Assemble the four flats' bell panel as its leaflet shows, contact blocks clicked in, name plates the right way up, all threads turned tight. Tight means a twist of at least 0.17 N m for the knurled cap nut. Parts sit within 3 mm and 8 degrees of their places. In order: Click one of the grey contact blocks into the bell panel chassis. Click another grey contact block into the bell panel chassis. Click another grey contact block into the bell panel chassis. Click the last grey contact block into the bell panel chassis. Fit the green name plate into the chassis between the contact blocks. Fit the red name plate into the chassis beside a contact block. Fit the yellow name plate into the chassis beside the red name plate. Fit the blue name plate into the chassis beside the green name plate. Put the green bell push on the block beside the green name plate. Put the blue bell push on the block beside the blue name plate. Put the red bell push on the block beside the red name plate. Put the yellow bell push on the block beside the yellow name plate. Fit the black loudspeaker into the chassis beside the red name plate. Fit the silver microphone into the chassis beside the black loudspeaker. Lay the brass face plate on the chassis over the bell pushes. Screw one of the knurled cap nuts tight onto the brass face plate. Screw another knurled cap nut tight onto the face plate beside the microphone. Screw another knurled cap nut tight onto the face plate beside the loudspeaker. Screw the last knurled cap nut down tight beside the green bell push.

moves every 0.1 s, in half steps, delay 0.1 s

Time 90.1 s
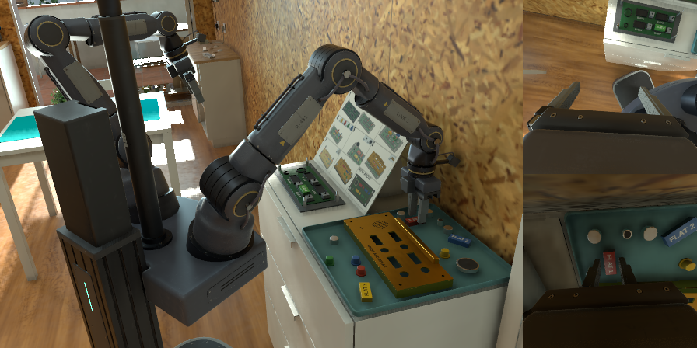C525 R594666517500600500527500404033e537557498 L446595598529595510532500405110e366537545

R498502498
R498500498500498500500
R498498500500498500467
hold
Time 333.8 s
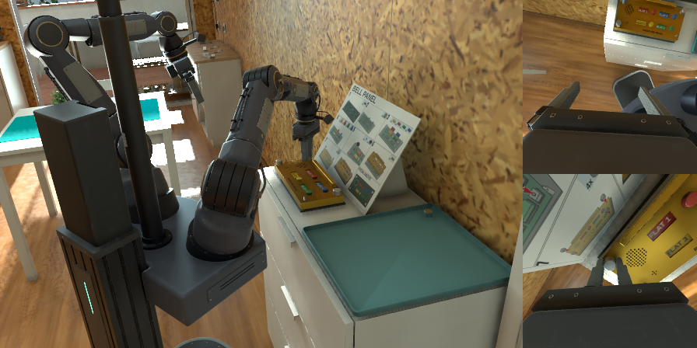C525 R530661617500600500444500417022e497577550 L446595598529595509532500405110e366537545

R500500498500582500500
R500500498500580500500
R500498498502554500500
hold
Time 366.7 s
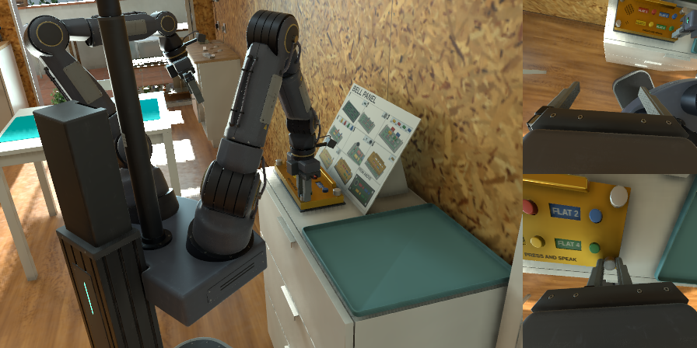C525 R522661546500600500532500405022e504538504 L446595598529595510532500405110e366537545

R500502498500626498500
R500502498500624498500
R500502498500626500500
R500502498500624500500
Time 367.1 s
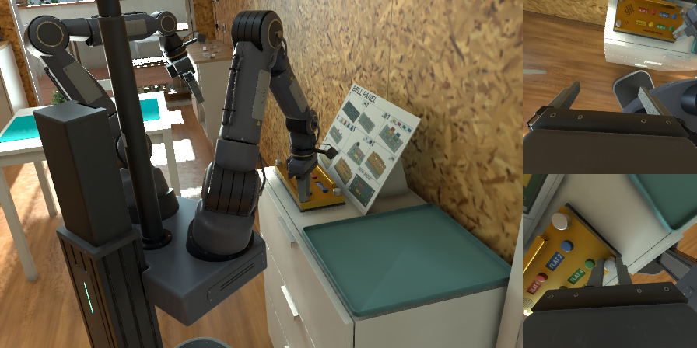C525 R522661546500600500446500416022e496538509 L446595598529595510532500405110e366537545

R500502498500626500500
R500502498500624500500
R500502498500626500500
R500502498498626500500
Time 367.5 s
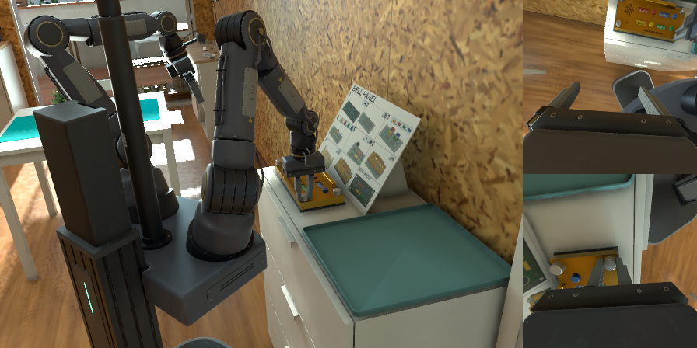C525 R522661546500600500401500489022e486539516 L446595598529595510532500405110e366537545

R500502498498618500510
R500500498500576500509
R500500498500530498500
hold
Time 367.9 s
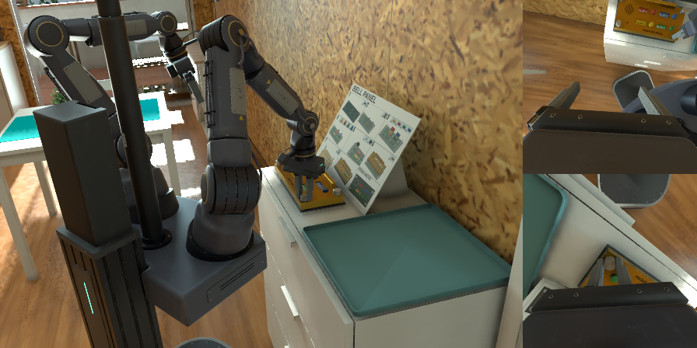C525 R522661546500600500421500561022e477542522 L446595598529595510532500405110e366537545

R498500498
hold
hold
hold
R500498498500450502500
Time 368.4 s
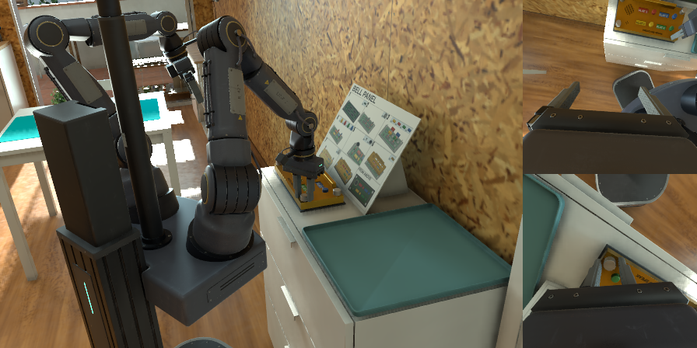C525 R522661546501600500422500563031e476543523 L446595598529595510532500405110e366537545

R500498498500400502500
R500498498500376500500
R498498498500374500500
R500498498500376500500
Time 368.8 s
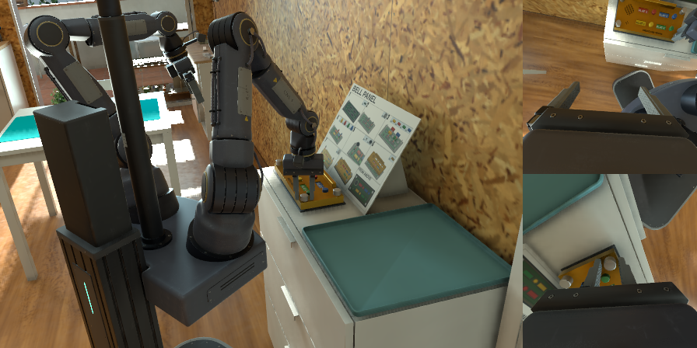C525 R522661546500600500400500491031e485539516 L446595598529595509532500405110e366537545

R500500498500374500500
R500500498500376500500
R498498498500374500500
R500498498500374502500
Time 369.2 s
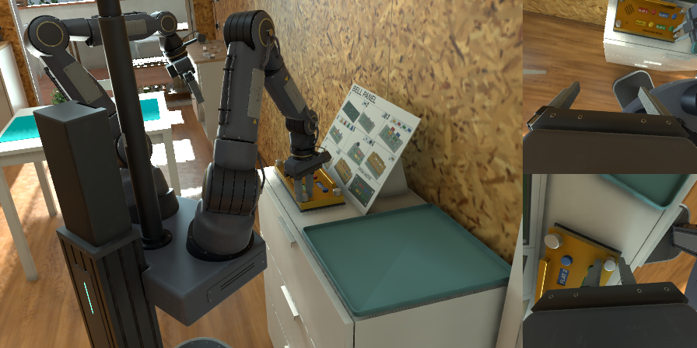C525 R522661546500600500436500424031e492538512 L446595598529595509532500405110e366537545

R500498498500374502500
R500500498500374500500
R498498498500372500500
R498500498500374500500
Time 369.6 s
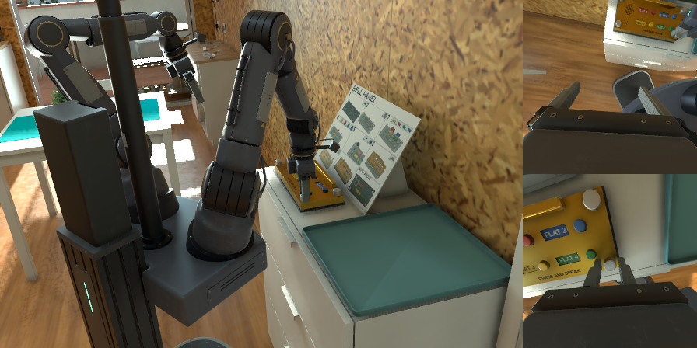C525 R522661546500600500519500402031e501538506 L446595598529595510532500405110e366537545

R500498498500374500500
R498500498500376500500
R498498498500372500500
R500498498500374500500
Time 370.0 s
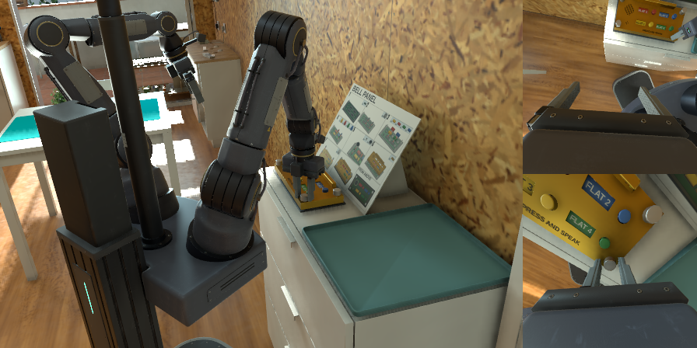C525 R522661546500600500589500454031e509539501 L446595598529595510532500405110e366537545

R500500498500376500500
R498500498500376500500
R498500498500372500500
R498498498500372500500
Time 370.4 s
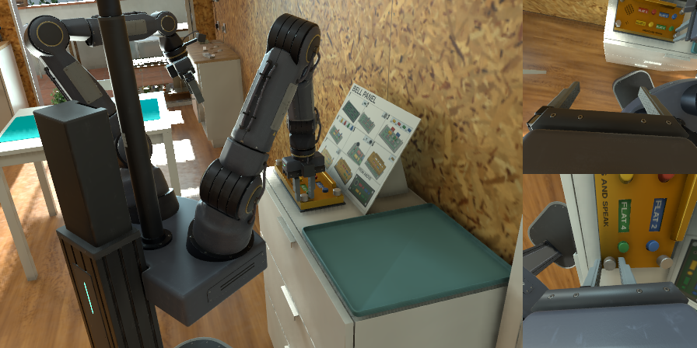C525 R522661546500600500592500539031e515541497 L446595598529595509532500405110e366537545

R500498498500374500500
R500498500500376500500
R500500500500374500500
R498500498500374500500
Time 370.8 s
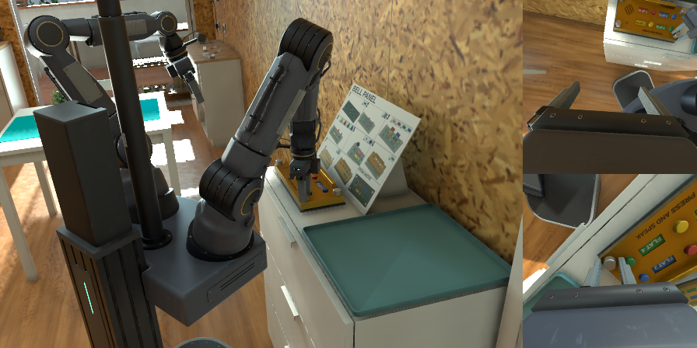C525 R522660546500600500526500597031e521544493 L446595598529595510532500405110e366537545

R498500498500374500500
R498498498500376500500
R498498500500372500500
R500498498500372500500
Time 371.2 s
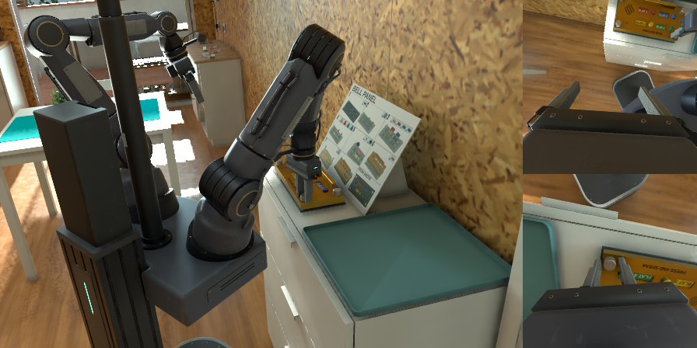C525 R522661546500600500442500582031e527547491 L446595598529595510532500405110e366537545

R500500498500382500469
R500500498500424500500
R498500498500470500500
hold
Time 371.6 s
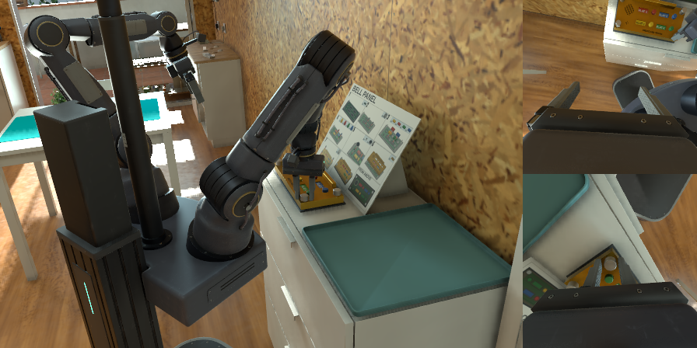C525 R522661546500600500404500528023e531550488 L446595598529595510532500405110e366537545

hold
hold
R500500498500508500500
R500500498500546500500
R500500498500590500500
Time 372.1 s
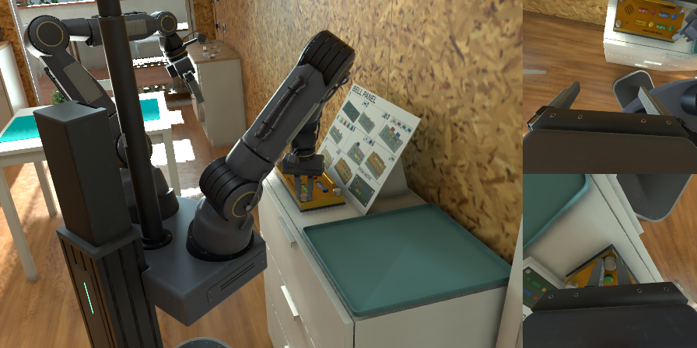C525 R522661546500600500405500531021e531550488 L446595598529595510532500405110e366537545

R498500498500616500500
R498500498500618500500
R498500498500620500500
R498500498500620498500
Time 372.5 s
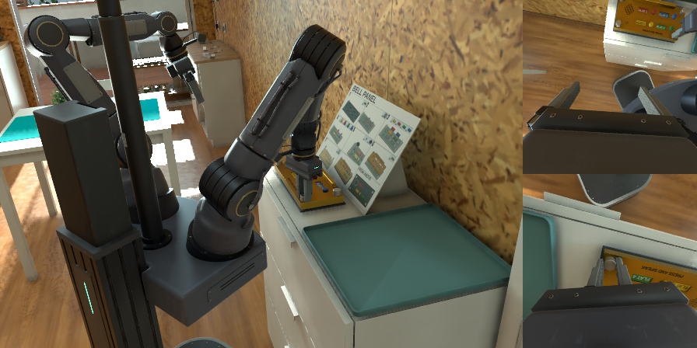C525 R522661546500600500455500589021e527547490 L446595598529595510532500405110e366537545

R498500498500620498500
R498500498500620500500
R498500498500620500500
R498500500500618500500
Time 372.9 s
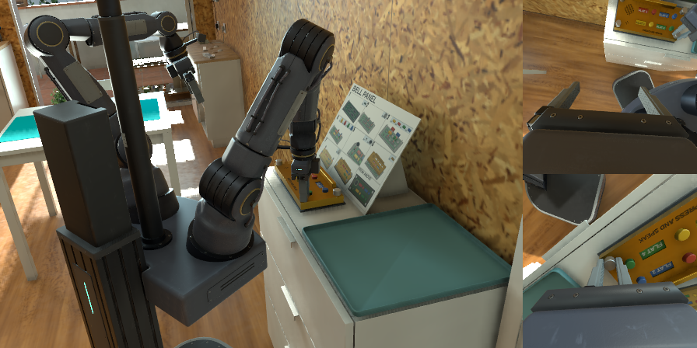C525 R522661546500600500538500593021e522544493 L446595598529595510532500405110e366537545

R498500500500618500500
R498500500500618500500
R500500500500620500500
R500500500500620500500
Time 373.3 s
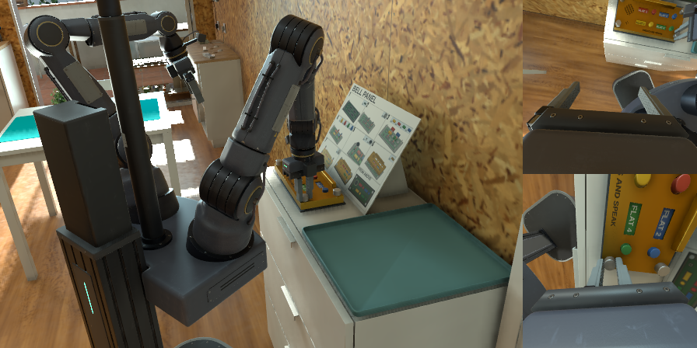C525 R522661546500600500594500534021e517542496 L446595598529595510532500405110e366537545

R500500500500618500500
R500500500500618500500
R500500500500618498500
R500500500500620498500
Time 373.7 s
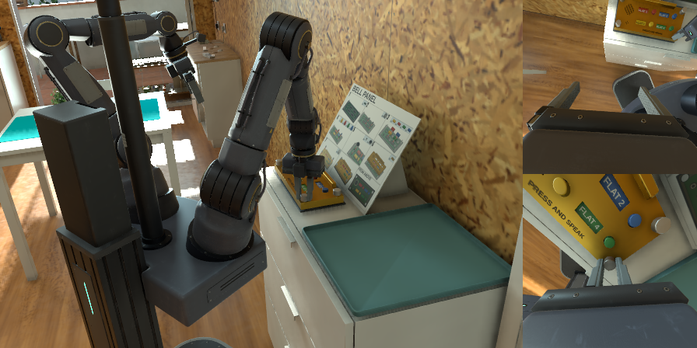C525 R522661546500600500588500453021e512540500 L446595598529595510532500405110e366537545

R500500500500620498500
R500500500500620500500
R500500500500620500500
R500500498500620498500
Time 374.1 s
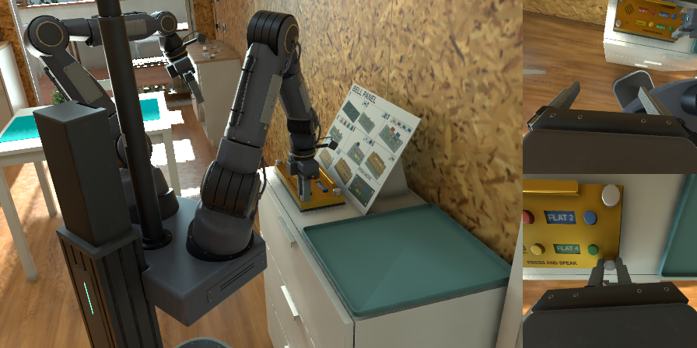C525 R522661546499600500522500403021e505539504 L446595598529595510532500405110e366537545

R500500498500618498500
R500500498500616498500
R500500498500618500500
R500500498500618500500
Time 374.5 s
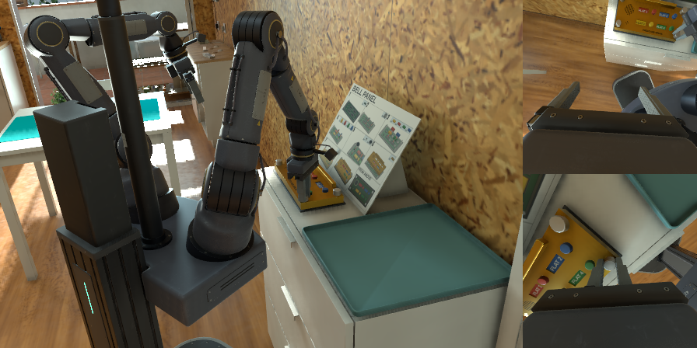C525 R522661546500600500442500419021e497538509 L446595598529595510532500405110e366537545

R500500498500618500500
R500500498500612498500
R500500498500574498500
R500500500500530500500
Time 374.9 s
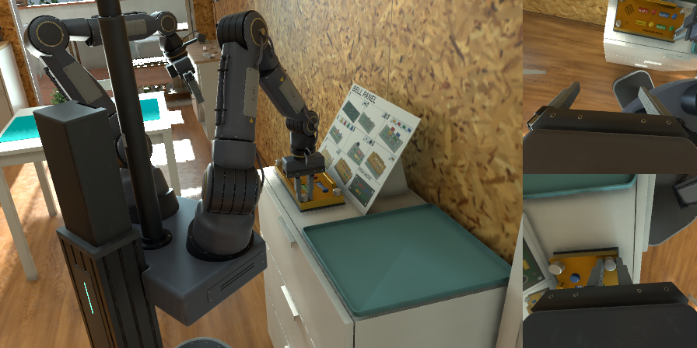C525 R522661546500600500401500483023e489539514 L446595598529595510532500405110e366537545

R500500498500506500500
hold
R500500498500508500500
R500500498500544500500
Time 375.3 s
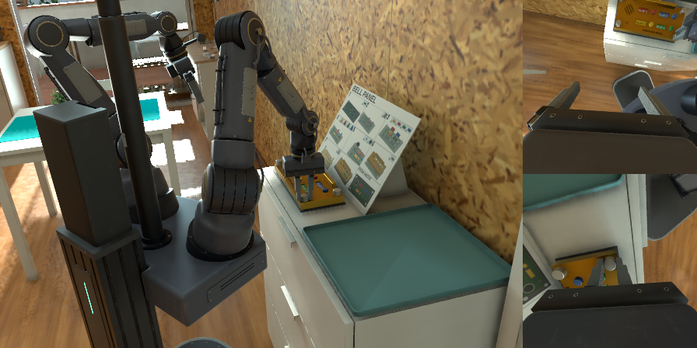C525 R522661546500600500401500489022e487539516 L446595598529595510532500405110e366537545

R500500498500584500500
R500500498500608498500
R500500498500606498500
R500500498500570498500
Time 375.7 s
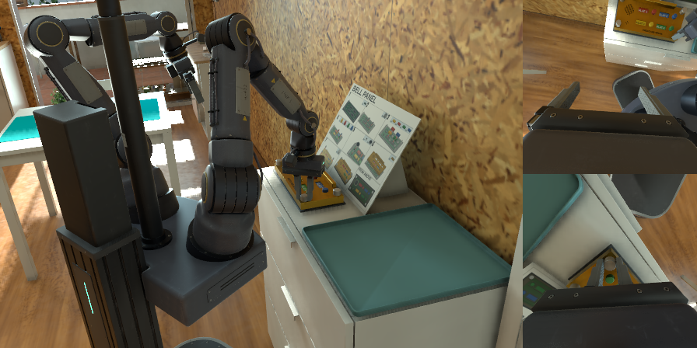C525 R522661546500600500411500545022e481541520 L446595598529595510532500405110e366537545

R500500498500528500500
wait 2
R498500498500500500510
R498500498500500500509
hold
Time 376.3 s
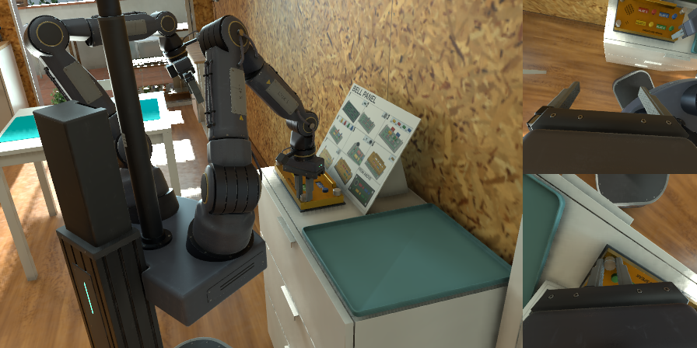C525 R522661546500600500422500562022e477542522 L446595598529595510532500405110e366537545

hold
R500500498
hold
hold
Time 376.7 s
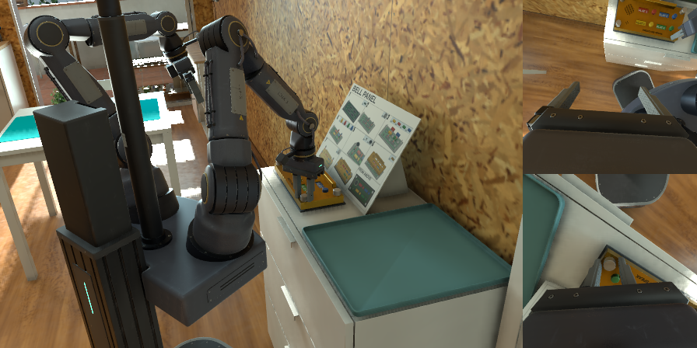C525 R522661546500600499422500563031e477543522 L446595598529595510532500405110e366537545

hold
R500484498
R500470498502496500540
R498458500502472500540
R498456500500444500540
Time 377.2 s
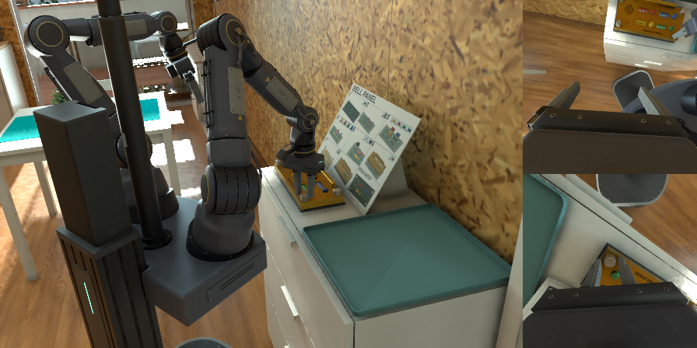C525 R522657546500600500420500560031e476541520 L446595598529595509532500405110e366537545

R498456502500428500540
R500456506500424500540
R497458510500422500540
R495458514500422500540
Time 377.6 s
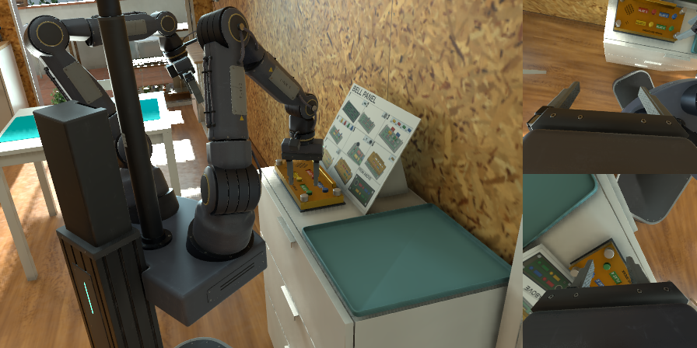C525 R522648547500600500401500514067e478536511 L446595598529595509532500405110e366537545

R495460516500424500536
R495462520500424500500
R494464524500422500500
R492466526500422500500
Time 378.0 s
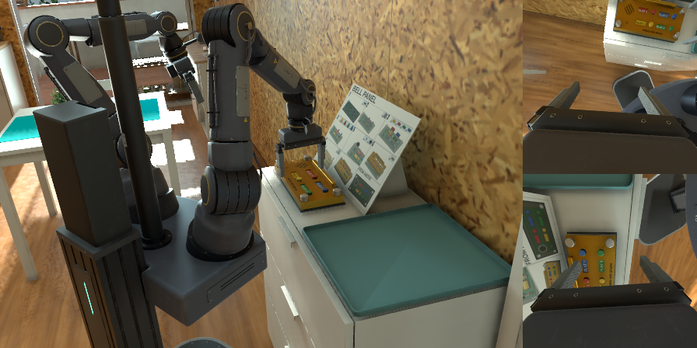C525 R521640551500600500408500460110e482534503 L446595598529595510532500405110e366537545

R492468527500424500500
R492472529500426500500
R492474531500426500500
R492474533500422500500
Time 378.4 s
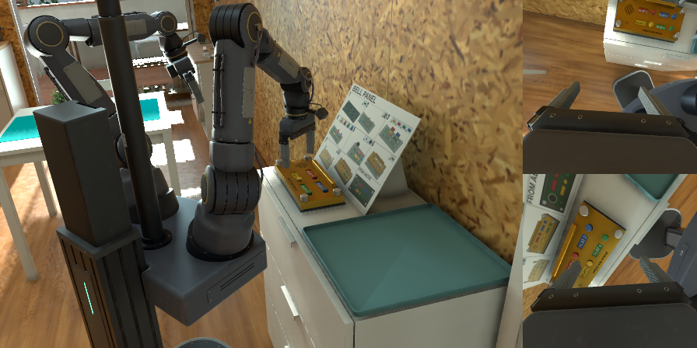C525 R519634557500600500442500418110e486533500 L446595598529595510532500405110e366537545

R492476533500424500500
R492478533500424500500
R490480533500428500500
R490482529500436500500
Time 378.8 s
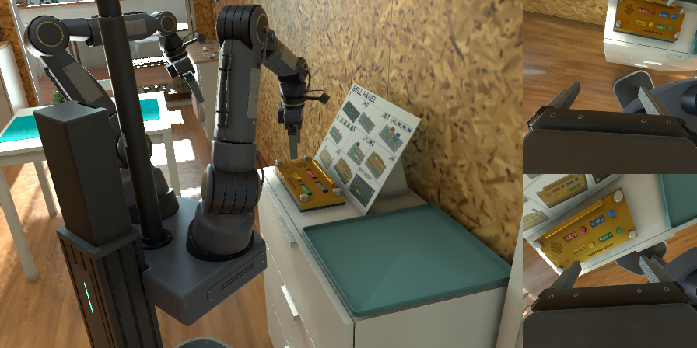C525 R517629565500600500493500400110e490534501 L446595598529595510532500405110e366537545

R492488522500454500500
R497492512500470500500
R500496504500486500500
hold
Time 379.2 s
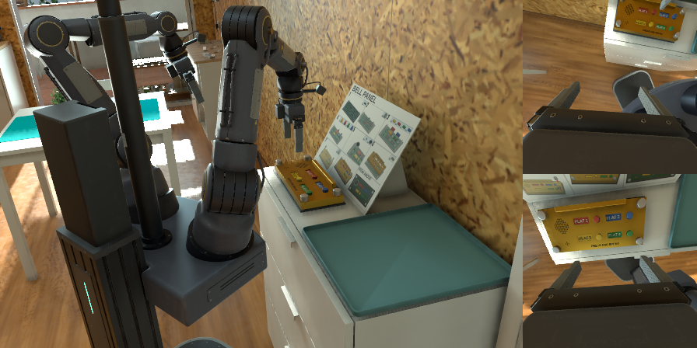C525 R516627569501600500523500403110e492535503 L446595598529595510532500405110e366537545

R498498498
hold
hold
hold
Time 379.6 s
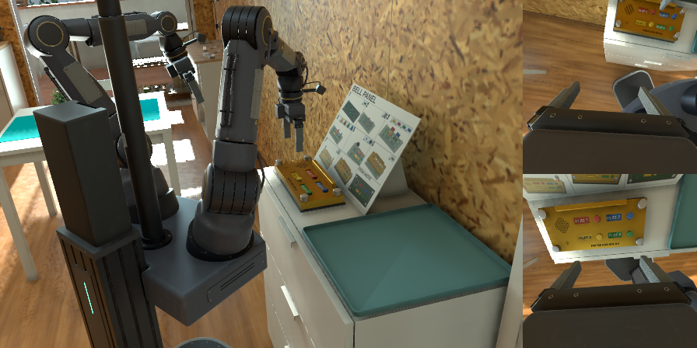C525 R516627569500600500524499403110e492535503 L446595598529595510532500405110e366537545

hold
hold
hold
hold
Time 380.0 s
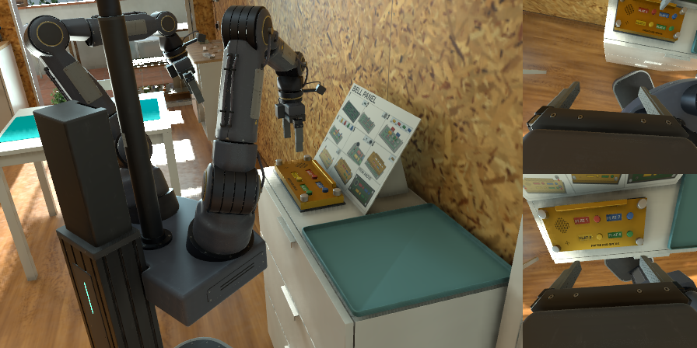C525 R516627569500600500523499403110e492535503 L446595598529595510532500405110e366537545

done
